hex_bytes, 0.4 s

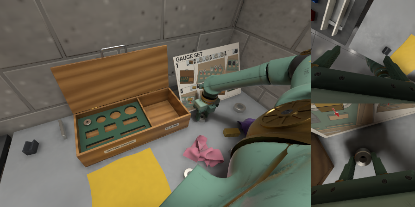R 237 583 489, 0 100 2, 92 0 39, 40. L -443 328 -39, 1 100 0, 74 0 67, 110. Base. Head -42 45. Camera 608, 0 71 71, 100 0 0

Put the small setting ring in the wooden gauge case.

7F880A7498037F57FEFF5800800800800800800000800800800800800
